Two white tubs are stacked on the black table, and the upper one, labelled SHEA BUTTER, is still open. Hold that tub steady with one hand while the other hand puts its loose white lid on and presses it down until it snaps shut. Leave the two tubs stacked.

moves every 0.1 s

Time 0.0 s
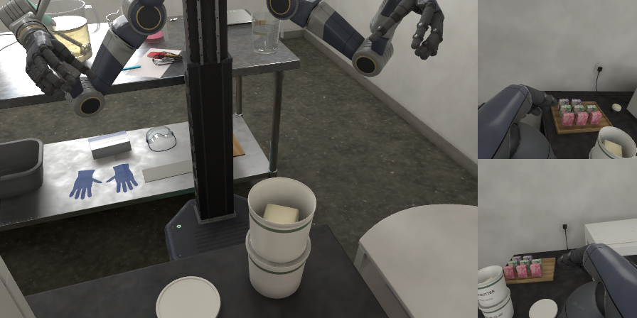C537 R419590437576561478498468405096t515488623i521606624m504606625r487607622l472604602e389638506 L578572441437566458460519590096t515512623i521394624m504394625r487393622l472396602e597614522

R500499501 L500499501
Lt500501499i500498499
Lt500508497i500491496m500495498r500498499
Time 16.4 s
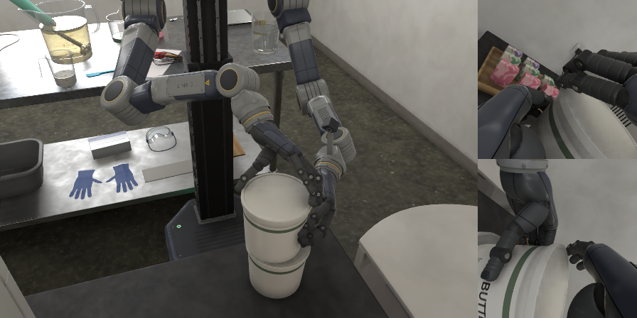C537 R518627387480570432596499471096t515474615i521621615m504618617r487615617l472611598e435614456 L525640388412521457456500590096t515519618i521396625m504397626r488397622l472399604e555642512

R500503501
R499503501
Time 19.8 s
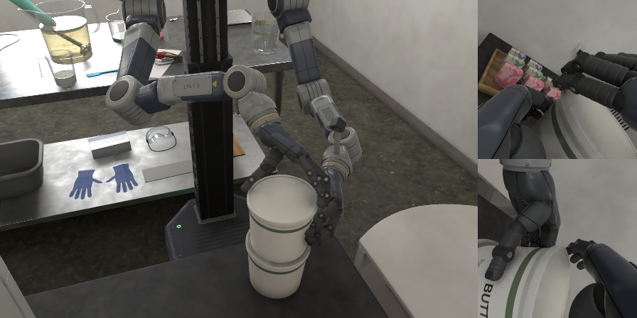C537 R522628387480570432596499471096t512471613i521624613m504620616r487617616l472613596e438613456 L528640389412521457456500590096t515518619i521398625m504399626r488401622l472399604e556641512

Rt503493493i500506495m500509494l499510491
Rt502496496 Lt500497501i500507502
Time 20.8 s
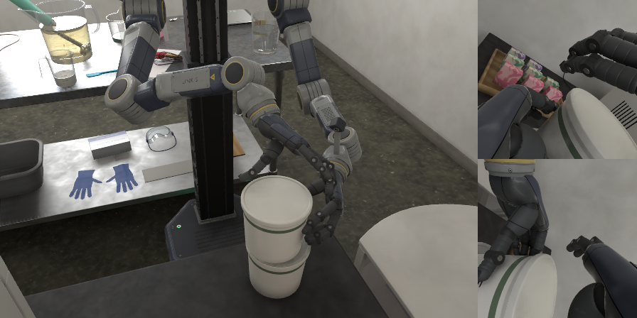C537 R522623388482571432596496471096t515466608i521628609m504628610r487628606l470624585e438612456 L528640389412521457456500590096t515515619i521405627m504399626r488401622l472399604e556641512

Lt500502500i500495499m500498500
Rt500503503i500497503m500496503r500497503l501498503 Lt500504499i500493499m500497500
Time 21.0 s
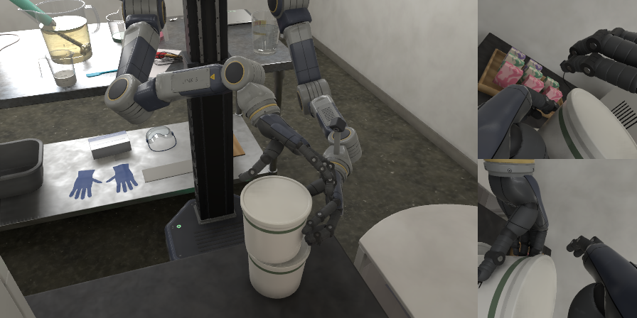C537 R522623387482571432596496471096t515466608i521628609m504628610r487628606l470624585e438612455 L528640389412521457456500590096t515517619i521403627m504398626r488400622l472399604e556641512

Rt500510508i500489509m500488509r500489509l502491509
Rt500512509i500489509m500489509r500489509l502491509 Lt500499500i500492496m500494497r500489497l500492495
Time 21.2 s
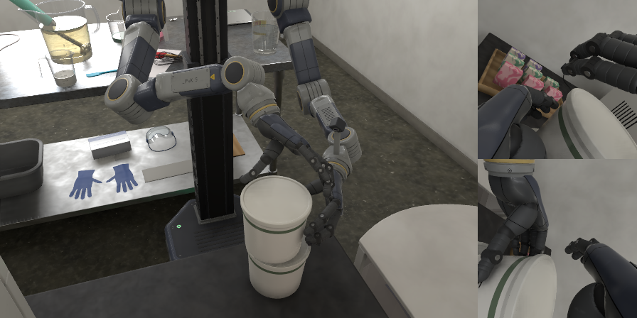C537 R522623387482571432596496471096t515471613i521622614m504622615r487622612l471618591e438612455 L528640389412521457456500590096t515519619i521399626m504396626r488400622l472399604e556641512

Rt500510507i500488509m500489509r500488509l501491509 Li500494497
Ri500487508m500489508r500488508l500490508 Lt500508496i500491496m500493497r500490497l500493495
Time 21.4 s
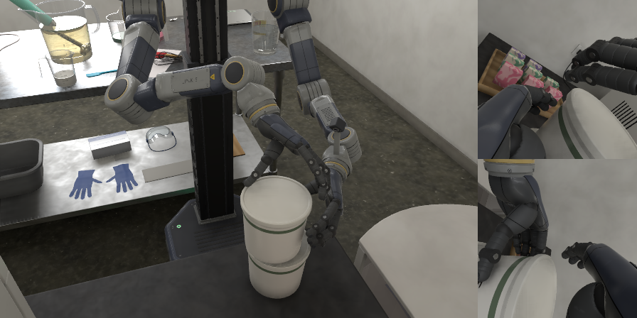C537 R522623387482571432596496471096t515478617i521615619m504616620r487616617l472614595e438612455 L528640389412521457456500590096t515517619i521395623m504392623r488391619l472393600e556641512

Rt500503502i500488507m500488506r500489506l500489508 Lt500505499r500496499
Rt500503502i500492504m500494503r500494503l500495503
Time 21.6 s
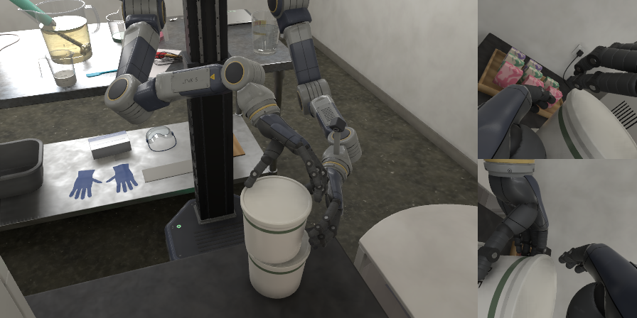C537 R522623387482571432596496471096t515480619i521607624m504608625r487608621l472606601e438612455 L528640389412521457456500590096t515523617i521390621m504389623r488388619l472391599e556641512

Rt500505502m500496501r500496501l500496503 Lt500495503
Rt500508504 Lt500497501i500501500m500501500
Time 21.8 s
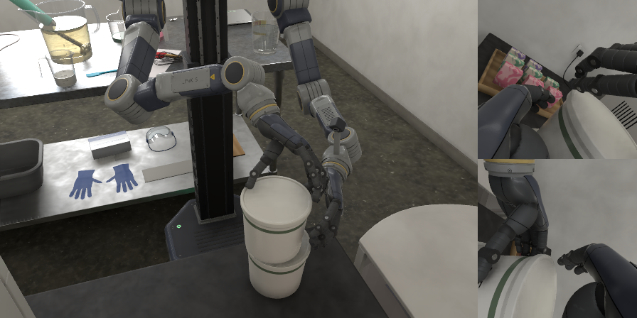C537 R522623387482571432596496471096t515483620i521605624m504607625r487607621l471605601e438612455 L528640389412521457456500590096t515520619i521390621m504389623r488388619l472391599e556641512

Rt500504501i500497501m500497501 Lt500494501i500506502m500503501
Rt500513503i500491503m500494501 Lt500504498i500499500m500499500
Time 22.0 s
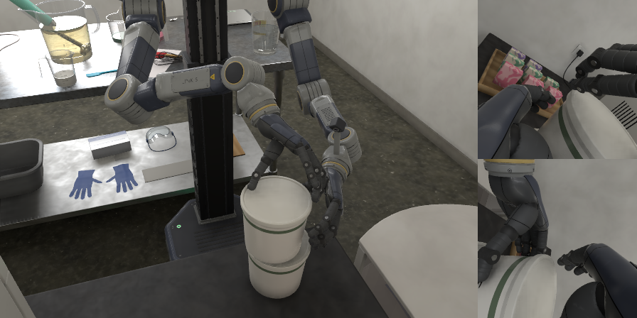C537 R522623387482571432596496471096t515486622i521604625m504605625r487606621l472604603e438612455 L528640389412521457456500590096t515518619i521393622m504390623r488388619l472391599e556641512

Rt501503501i501500500m499500500 Lt500499501i500498500m500499500
Rt500508503i500498501m500498500
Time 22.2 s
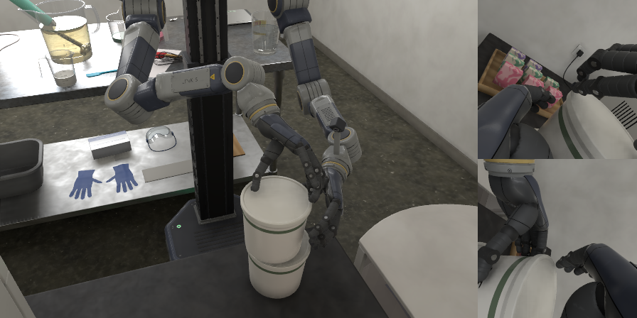C537 R522623387482571432596496471096t515491623i521601626m504603626r487606621l472604603e438612455 L528640389412521457456500590096t515520619i521390622m504389623r488388619l472391599e556641512

Rt500494499i500505498m500503499
Rt500499499i499500500m500501500
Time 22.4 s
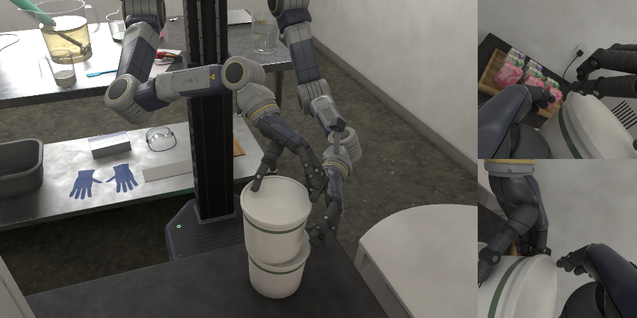C537 R522623387482571432596496471096t515491624i521601626m504604625r487606621l472604603e438612455 L528640389412521457456500590096t515518620i521389622m504389623r488388619l472391599e556641512

Rt500496499i500504499m500502500
Rt500499500
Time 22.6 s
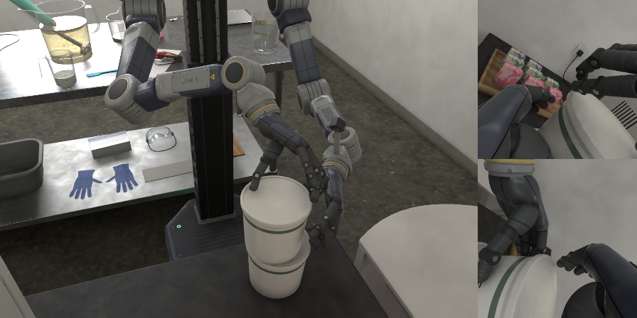C537 R522623387482571432596496471096t515489623i521602626m504605625r487606621l472604603e438612455 L528640389412521457456500590096t515518620i521389622m504389623r488388619l472391599e556641512

Lt500501500i500498499m500498499r500498499l500498499
L499499502t500507496i500490493m500490493r500492494l500491493
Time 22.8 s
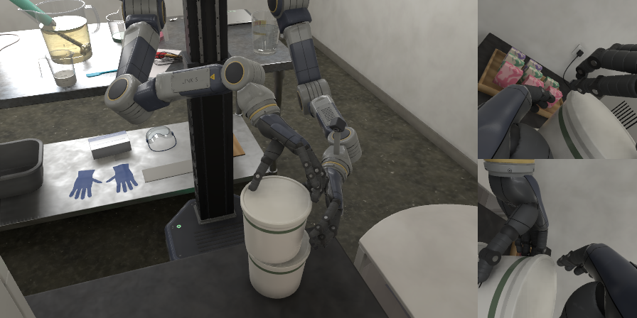C537 R522623387482571432596496471096t515488623i521603625m504605625r487606621l472604603e438612455 L528640389412521457456500590096t515518620i521388621m504388622r488387618l472389598e556641512

L498499503t501512493i500488492m500489492l500490492
L495499503t499510494m500491493r500492494
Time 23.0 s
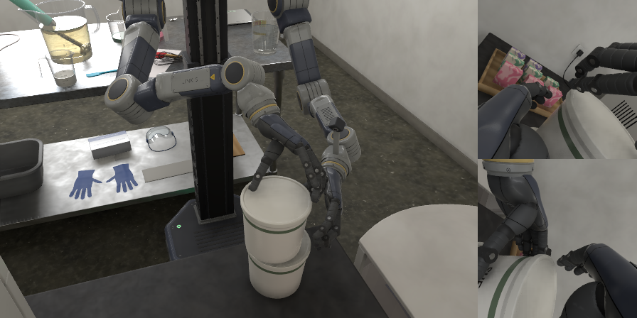C537 R522623387482571432596496471096t515488623i521604625m504605625r487606621l472604603e438612455 L528640389412521457456500590096t516527616i521380615m504379616r488381614l472383592e556642513

L492498503t497505496r500494496
L490497503t500502498i500499499m500498499
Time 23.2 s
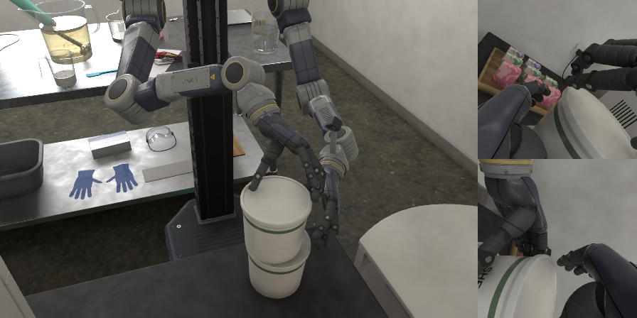C537 R522623387482571432596496471096t515488623i521604625m504605625r487606621l472604603e438612455 L526640390412521457456500590096t514529613i521377614m504377614r488377611l472382591e556642513

L489498502
L490498501
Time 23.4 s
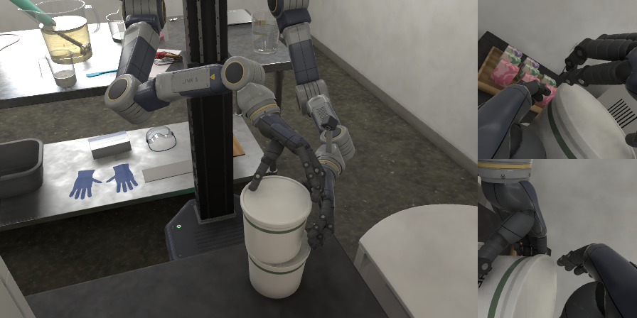C537 R522623387482571432596496471096t515488623i521604625m504605625r487606621l472604603e438612455 L524640390412521457456500590096t515530613i521377613m504377614r487376611l472382591e555642513

L492498501
hold
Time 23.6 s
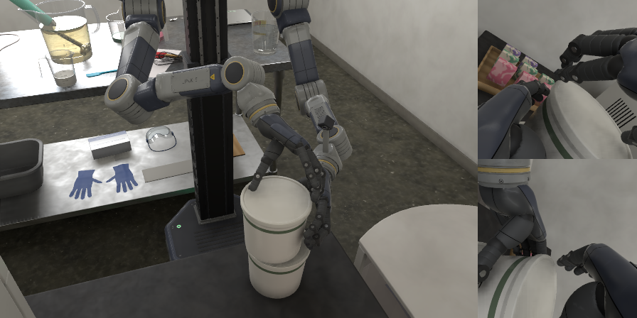C537 R522623387482571432596496471096t515488623i521604625m504605625r487606621l472604603e438612455 L522640390412521457456500590096t515530613i521377613m504376614r487376611l472382591e555642513

L499499501
Lt500498501i500502502m500502502r500502501l500502502
Lt500492505i500511507m500510507r500510507l500510508
